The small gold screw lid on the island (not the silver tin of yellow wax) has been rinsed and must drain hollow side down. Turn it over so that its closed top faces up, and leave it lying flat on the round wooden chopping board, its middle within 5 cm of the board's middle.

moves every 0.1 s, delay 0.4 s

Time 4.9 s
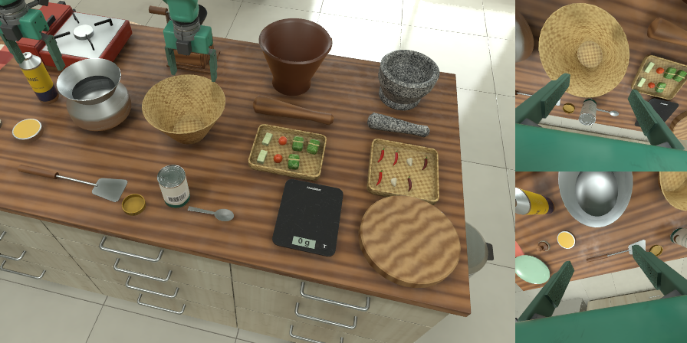C553 R364678464500600500597500477104e330642548 L460693472500600500597500477104e430655558

hold
B500502500
B501508500
B502516500
B503525500
B504533500
B505541500
B506548500
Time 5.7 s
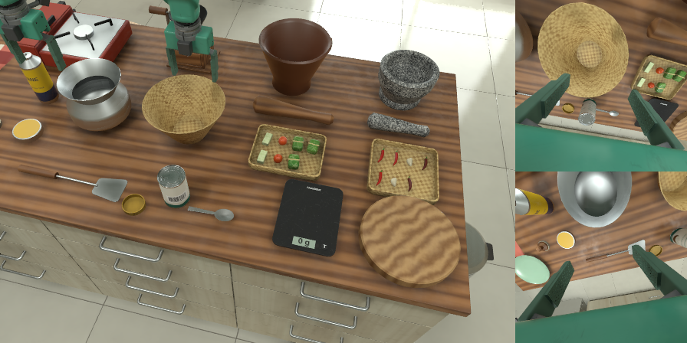C553 R366678464500600500597500477104e331642548 L462693472500600500597500477104e431655558

B507554500
B508559500
B508564500
B508568500
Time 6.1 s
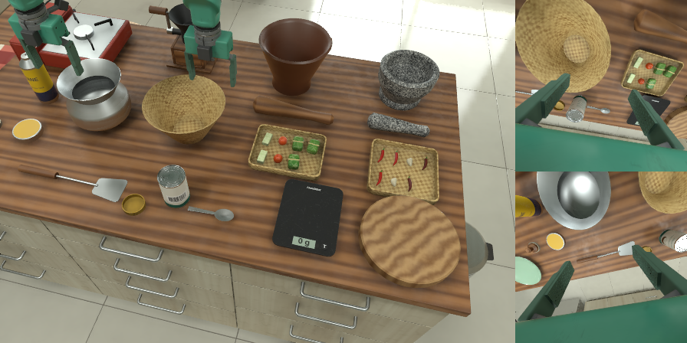C553 R380678459500600500597500477104e343642543 L476693466500600500597500477104e443655553

B509570500
B509572500
B509573500
B509573501
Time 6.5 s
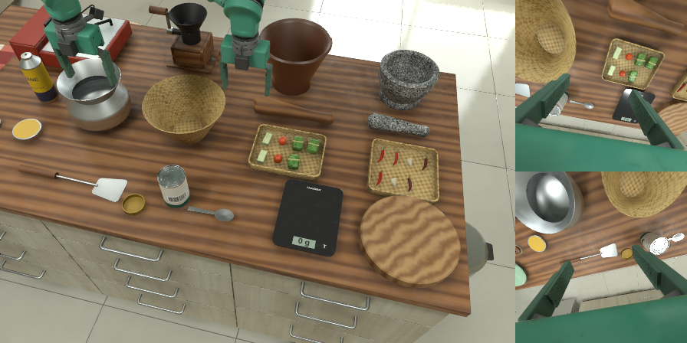C553 R404678450500600500597500477104e366642535 L500693457500600500597500477104e466655544

B509571501
B509569500
B508567500
B507563500
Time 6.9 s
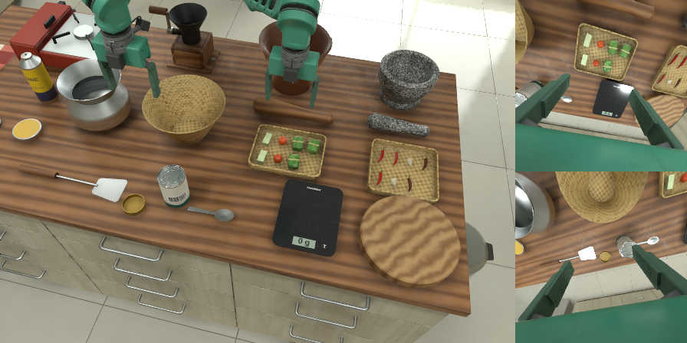C553 R433678439500600500597500477104e395642524 L529693447500600500597500477104e495655534

B507557500
B507552500
B506545500
B505539500
